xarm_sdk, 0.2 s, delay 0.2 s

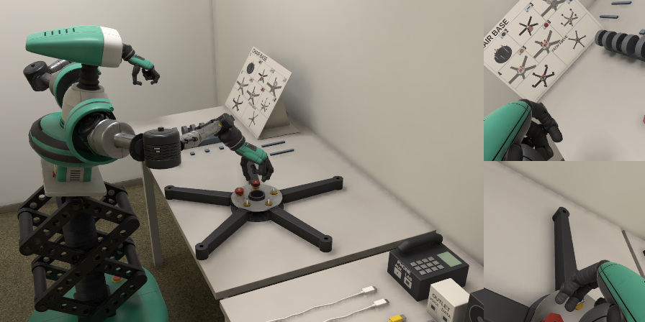R 539 -290 79, 1 1 -100, 91 -42 0, 35, tips 15 21 124, 24 72 125, 7 71 125, -10 40 66, -21 39 59. L 356 462 182, 1 1 -100, -97 26 -1, 21, tips 17 -22 107, 17 -72 108, 7 -44 75, -9 -40 66, -22 -39 60. Base. Camera -54 -1736 954, 31 83 -46, 93 -37 -3
right.set_servo_cartesian([539.4, -290.0, 79.3, 179.7, -0.6, 65.1])
right.set_gripper_position(312)
right.move_thumb(14.8, 21.4, 124.2)
right.move_index(23.5, 71.9, 125.5)
right.move_middle(6.6, 71.3, 124.8)
right.move_ring(-9.8, 40.3, 66.3)
right.move_little(-21.1, 38.9, 59.5)
left.set_servo_cartesian([356.1, 462.4, 182.1, -179.4, 0.6, -104.9])
left.set_gripper_position(186)
left.move_thumb(17.0, -21.8, 106.8)
left.move_index(16.9, -71.6, 107.9)
left.move_middle(6.6, -44.0, 74.8)
left.move_ring(-9.5, -40.3, 65.7)
left.move_little(-21.6, -39.1, 59.8)
base.move(0.0, 0.0, 0.0)

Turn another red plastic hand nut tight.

right.set_servo_cartesian([538.9, -291.5, 80.0, 179.3, -0.3, 109.5])
right.set_gripper_position(315)
right.move_thumb(14.8, 21.1, 124.1)
right.move_middle(6.6, 71.4, 124.7)
right.move_ring(-9.9, 40.0, 65.8)
right.move_little(-21.0, 39.6, 58.6)
left.set_servo_cartesian([356.1, 462.5, 182.1, -179.4, 0.7, -104.9])
left.move_thumb(16.5, -22.4, 107.2)
left.move_index(16.7, -71.0, 107.7)
left.move_middle(6.0, -43.7, 74.5)
left.move_ring(-9.5, -39.6, 65.4)
left.move_little(-21.3, -39.2, 59.2)
base.move(0.0, 0.1, 0.0)
